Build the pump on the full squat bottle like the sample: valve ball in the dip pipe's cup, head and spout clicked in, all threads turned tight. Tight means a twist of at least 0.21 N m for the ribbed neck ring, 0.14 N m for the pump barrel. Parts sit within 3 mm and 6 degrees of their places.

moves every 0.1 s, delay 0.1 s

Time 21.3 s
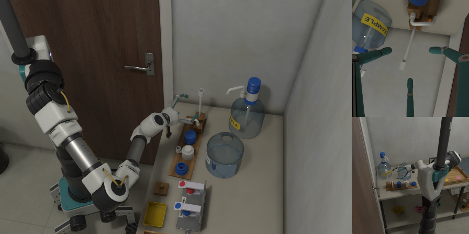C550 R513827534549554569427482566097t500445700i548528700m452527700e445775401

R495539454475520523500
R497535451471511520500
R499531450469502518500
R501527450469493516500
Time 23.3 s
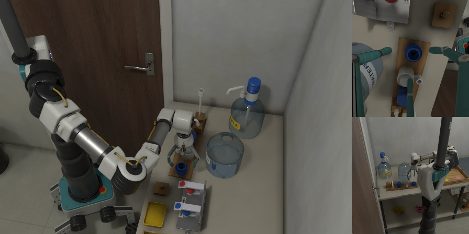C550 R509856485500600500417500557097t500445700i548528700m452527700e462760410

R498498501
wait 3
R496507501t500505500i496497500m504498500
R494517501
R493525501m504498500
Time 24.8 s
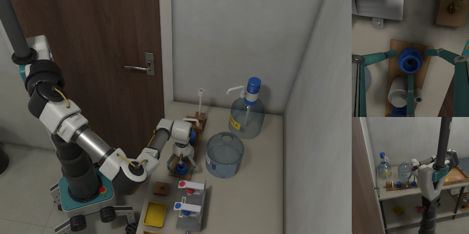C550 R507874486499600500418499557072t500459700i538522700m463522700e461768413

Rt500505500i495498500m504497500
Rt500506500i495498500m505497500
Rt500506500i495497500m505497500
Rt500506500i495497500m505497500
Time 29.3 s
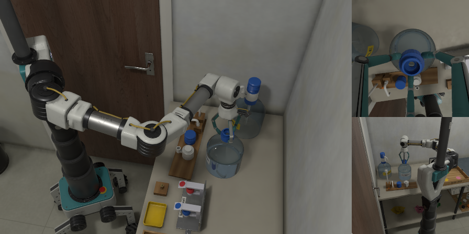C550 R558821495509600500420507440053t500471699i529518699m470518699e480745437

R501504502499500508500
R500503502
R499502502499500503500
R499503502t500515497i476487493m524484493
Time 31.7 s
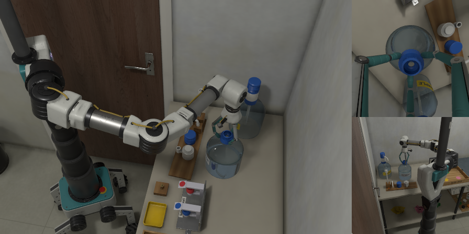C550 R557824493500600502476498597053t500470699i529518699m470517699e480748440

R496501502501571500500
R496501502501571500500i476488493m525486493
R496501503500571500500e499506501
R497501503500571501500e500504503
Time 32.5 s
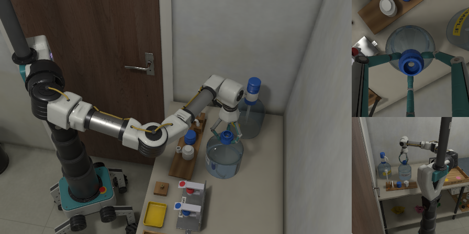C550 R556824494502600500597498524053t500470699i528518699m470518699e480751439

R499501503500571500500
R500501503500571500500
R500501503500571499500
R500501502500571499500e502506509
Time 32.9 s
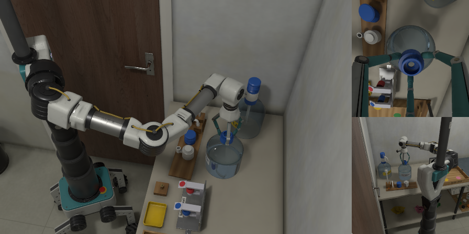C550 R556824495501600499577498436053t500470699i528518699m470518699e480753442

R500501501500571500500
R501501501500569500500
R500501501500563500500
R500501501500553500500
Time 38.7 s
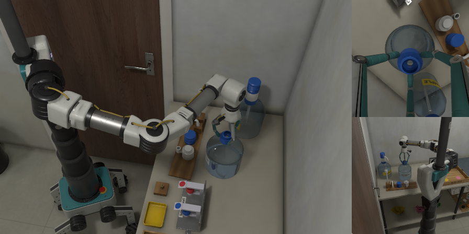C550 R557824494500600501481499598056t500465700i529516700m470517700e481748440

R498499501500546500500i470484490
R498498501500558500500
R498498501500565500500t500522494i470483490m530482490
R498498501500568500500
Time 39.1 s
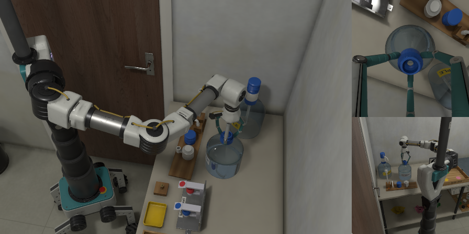C550 R557824494500600501537499593052t500467699i528516699m472517699e481748440

R498498501500568500500e501505504
R498498501500569500500
R498498501500569500500e501501503
R498499501500569500500
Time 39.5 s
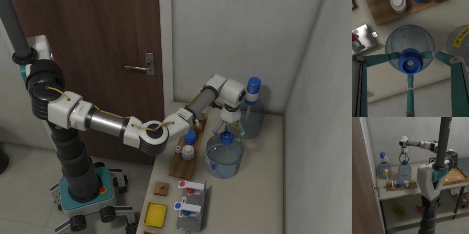C550 R557824494501600500593499538052t500467698i528516699m472517699e480750441

R498498501500569500500
R498498501500569500500
R498499501500569500500
R498499501500569500500e500505504
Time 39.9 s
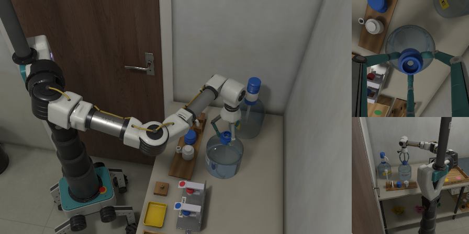C550 R557824494501600500595499468052t500468698i528516699m472517699e480752441

R498499501500569500500
R498498501500567500500
R498499501500561500500
R498498500500554500500e501503504
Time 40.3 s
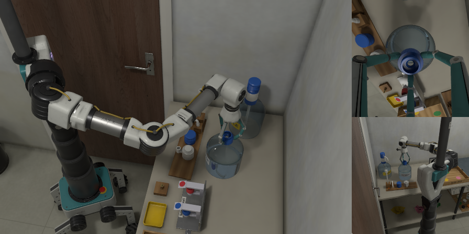C550 R557825494500600500542499409052t500468698i528516699m472517699e480754442

R498498500500543500500i469484490m529481490
R498498500500534500500
R499498501500524500500
R499498501500517500500i467487490m526479490
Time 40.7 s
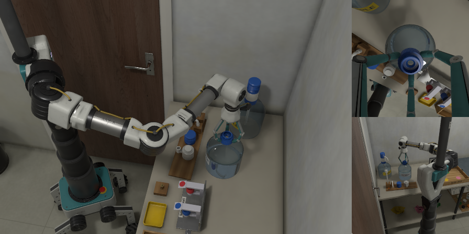C550 R557825494500600499484499401052t500467698i530515699m474518699e480755443

R499498500500510500500
hold
Ri466488489m525477490
hold
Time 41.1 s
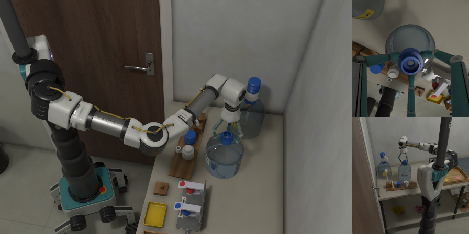C550 R557825494500600499474499404052t500467698i530515699m474518699e480755443

hold
hold
Ri466489490m525477490
hold
hold
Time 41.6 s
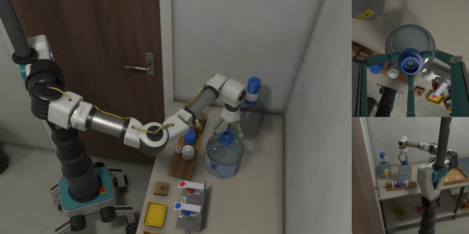C550 R557825494500600499474499404052t500467698i529515699m473517699e480755443

R498497500t500511498i482494496m513488496
R498494500t500499500i500499500m501500500
R498483500500495500500i501500500m499501500
R499469501501486500500t500499500i501501500m499501500
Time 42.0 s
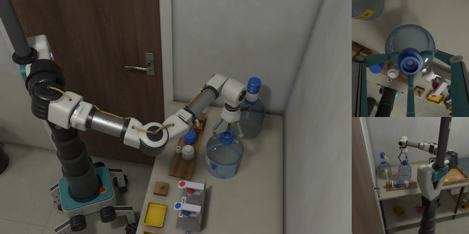C550 R557824494499600499474499404055t500465699i531515700m472518700e480755443

R500452505501468500500t500499500i501501500m499501500
R499444511500453500500t500498500i503502500m497502500
R494444525500441500500t500495500i505504500m494503500e509471515
R488449538500436500500m494502500e510471520
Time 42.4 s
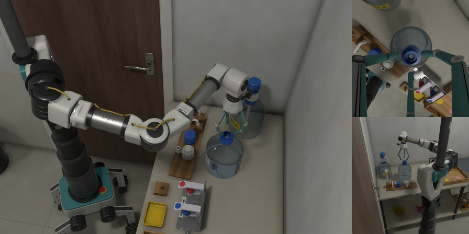C550 R557809496500600500513500401060t500463699i532517700m470519699e481749443

R481457550500434501500t500497501e508476525
R477464556500434500500e507482527
R475472557500434500500i500501500e507484529
R475478556500434500500
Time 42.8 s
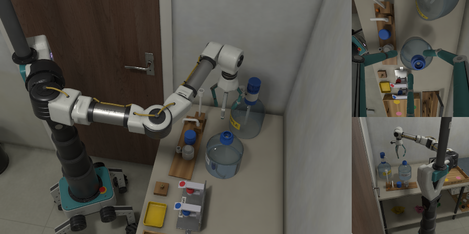C550 R552796510500600500572500431068t500459699i535520699m465521699e484741451

R475482553500435500500
R476487551500434501500
R477491550500434501500
R478495550500434500500e502494532
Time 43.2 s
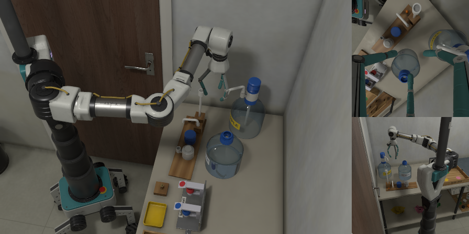C550 R543789530500600499599500512068t500459700i535520699m465521699e485737460

R477503553500435500500e500498533
R476510554500437500500e499499534
R476521551500446500500
R479527545500457500500
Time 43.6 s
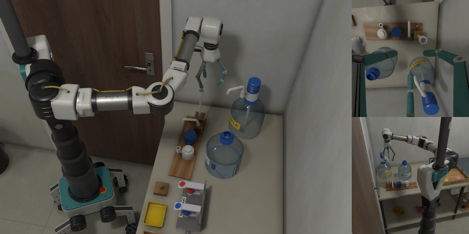C550 R536791548500600499563501577068t500459700i535520699m465521699e486736472

R485531531500469500500
R490529520501478500500
R495519509501487500500
hold
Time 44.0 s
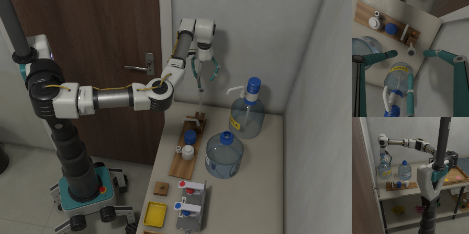C550 R531801559500600499531500595068t500459700i535520699m465521699e485740480

hold
hold
R499505501t500503500i498499500m502498500
R499511501t500505500i496497500m504497500
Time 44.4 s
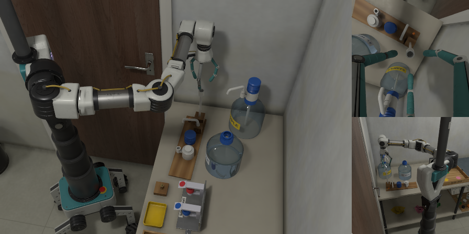C550 R531803559500600500528500596068t500459700i535520699m465521699e485741480

R499517500t500505500
R499519500t500505500i496497500m504498500
R499520500t500505500i495498500m504498500
R499521501t500505500i495498500m504498500
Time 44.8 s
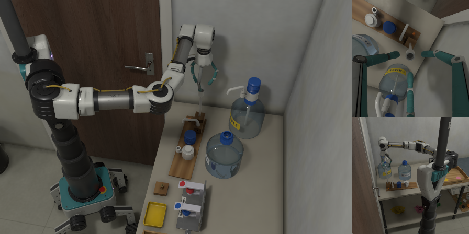C550 R531809559500600500528500596057t500466700i531517700m469518700e484744480

R499520501t500505500i495498500m504497500
R498520501t500506500i496497500m504497500
R498517500t500506500i496497500m505497500
R498514500t500506500i496497500m505498500
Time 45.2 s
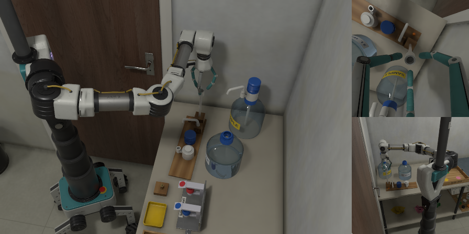C550 R531816559500600500528500596044t500473700i525514700m474514700e484748480

R499509500t500506500i495498500m505498500
Rt500506500i495498500m505498500
R499501501500499500500t500505500i496498500m504497500
R498499501t500505500i496497500m504497500
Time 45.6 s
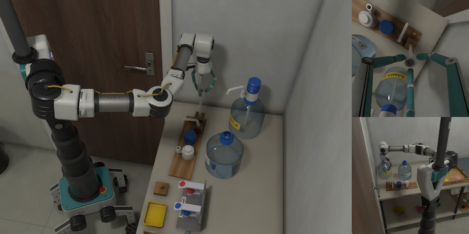C550 R531819559500600500528500596032t500480700i520512700m480512700e483750480

Rt500505500i496497500m504497500
R498498501500499500500t500506500i496497500m505497500
Rt500504498i496497498m505497498
Rt500508497i489494496m511494496
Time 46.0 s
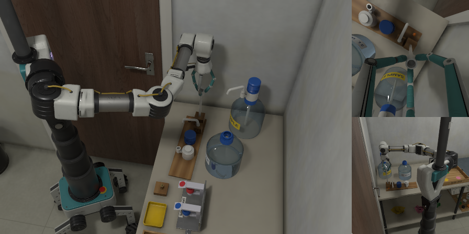C550 R531819559500600500527500596024t500484700i517510700m483510700e483750480

Rt500513495i482490493m517490493
Rt500514495i482490493m518489493
Rt500513495
hold
R499491500t500512496
R499476500i482491493e502487500
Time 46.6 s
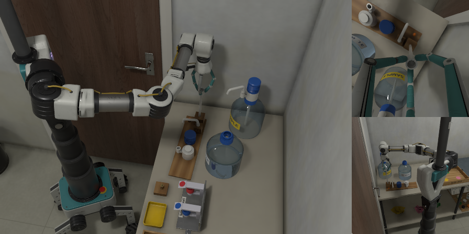C550 R531819559500600500527500596022t500486699i516509699m483510699e483750480

R499458499e504476500
R500444496500499499500
R503438487499498500500
R508440475499497500500
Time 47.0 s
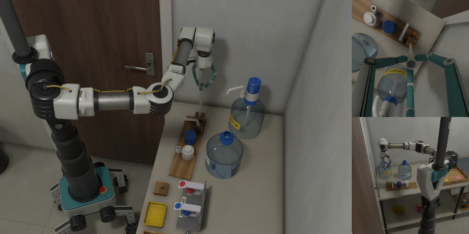C550 R532808559500600500526500596022t500486699i516509699m483510699e484744479

R512445464500497500500
R515449457500496500500
R517451454500496500500
R517453453499495500500
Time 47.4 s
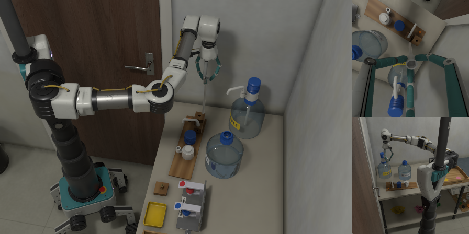C550 R536789548501600500523500597022t500486699i516509699m483510699e486735472

R517456452499495500500e498463472
R518457451500495500500e496455471
R518457449500495500500e494458472
R518458448500495500500e493466477
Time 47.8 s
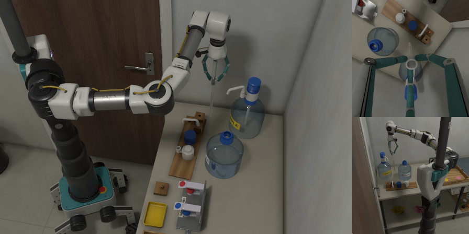C550 R542774532501600500517500599022t500486699i516509699m483510699e485723462

R519460448500495500500e492470480
R519462447499496500500i482492494m519490493e492475483
R519465448499496500500e493482487
R518471449499496500500e493484489
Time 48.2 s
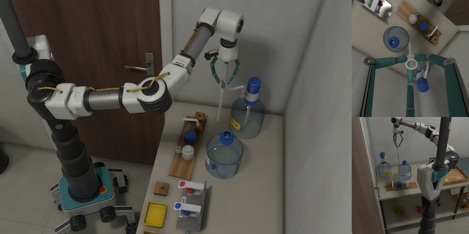C550 R549762516500600500512500599022t500486699i516509699m483510699e482712454

R516480456e494484492
R512493465499498500500e495491492
R506500478
R502502489
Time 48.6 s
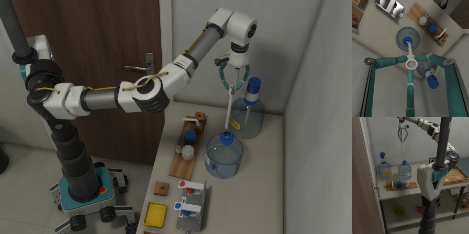C550 R556753497500600500508500600022t500486699i516510699m483510699e480707450

R500501497
R499500500500500499500
R498499501
Rt500511497m519491493
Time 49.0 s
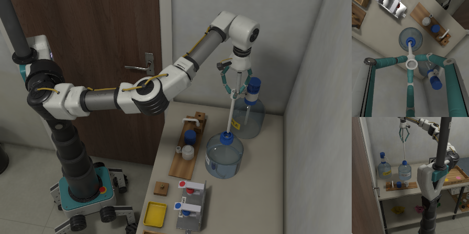C550 R557754494500600499507501600022t500486699i516510699m483510699e480707449

hold
hold
hold
R497499502
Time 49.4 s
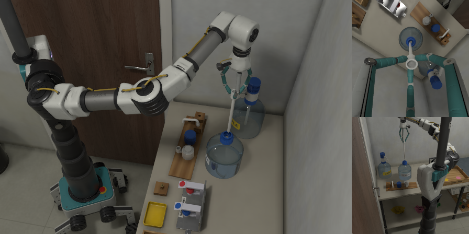C550 R557754494501600500507500600022t500486699i516510699m483510699e480707448

hold
R497499502
hold
hold
R498504499502500500500
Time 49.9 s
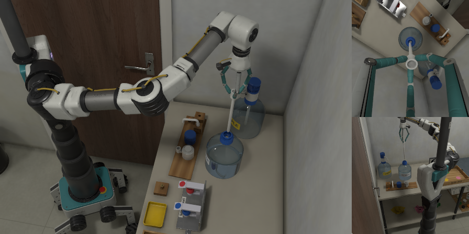C550 R557754494501600500507500600022t500486699i516510699m483510699e480707448

R497510498503500500500
R497517497
R498521498502500500500i481493493
R498524499
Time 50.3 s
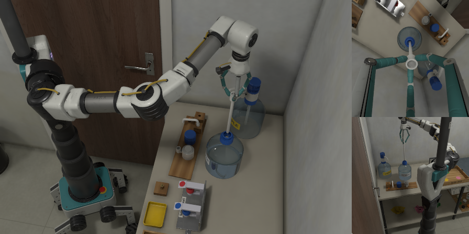C550 R557758494501600502507498600022t500486699i516510699m483510699e480709445

R498527501
R498532501
R498540501e501517492
R498550501
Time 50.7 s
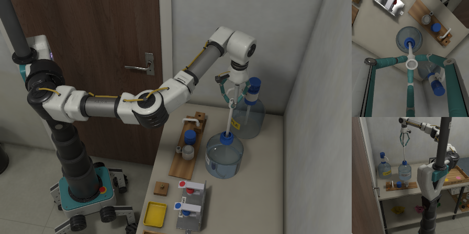C550 R557767494500600503507497600022t500486699i515510699m483510699e480714442

R498560500
R498566500
R498569500
R498569501e501532496
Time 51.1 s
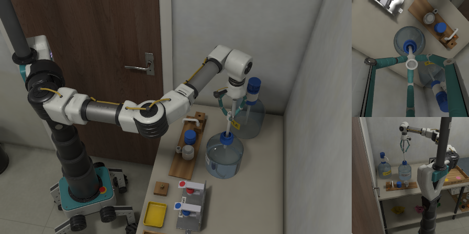C550 R557789493500600503507497600022t500486699i515510699m483510699e481723439

R498566501e500528498
R498553501
R498538501
R498522501
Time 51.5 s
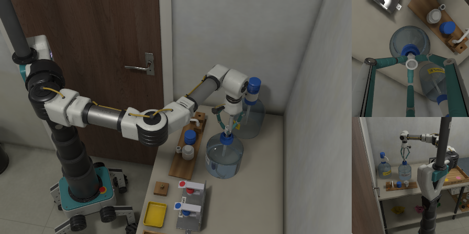C550 R557811494500600503507497600022t500486699i515510699m483510699e481732438

R498513501
R499507501
R499504500
Rt500510497i481492493m520491492
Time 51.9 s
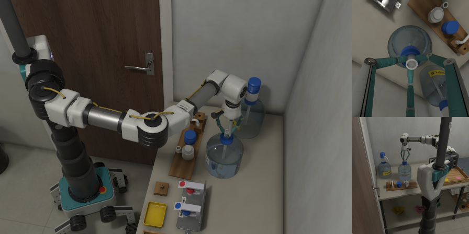C550 R557816494500600503507497600022t500486699i515510699m483510699e481735438

R498500501
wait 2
R498499501t500505499i491496497m510495497
R498496501500499500500t500501500i500500501m500500501
R496485502500497499500t500499500i501501500m499500500
R492472505500494496500t500498500i501501500m499501500
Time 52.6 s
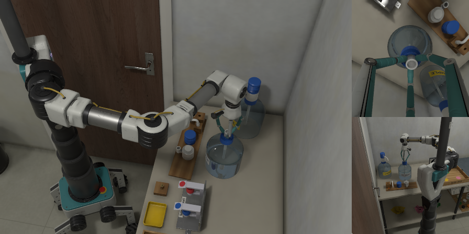C550 R557817494501600503507497600023t500485699i516510699m483510700e481736438

R479465517499488492500i501501499m499501499
R463468530498482489500t500497500i502501500m498501500e492485477
R450484542497477486500t500490500i507504500m493504500
R444501548495474484500t500484500i512506500m489506500
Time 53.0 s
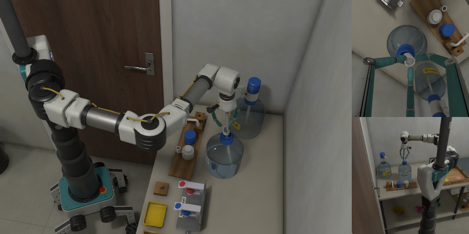C550 R552807498508600503494498600028t500483699i518512699m481512699e479732432

R442517550494472484500t500486500
R443525550492471483500t500492500m495502500
R445531550491470483500
R447535549489470482500e508520522
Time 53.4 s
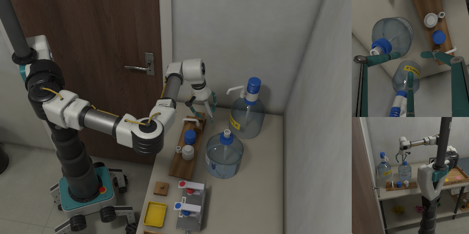C550 R536809512524597501468507594054t500467699i529517699m471517699e478733430

R449539549487470481500e511521533
R451542548486471481500e512524544
R453545548484472481500e512527555
R456547547482473481500
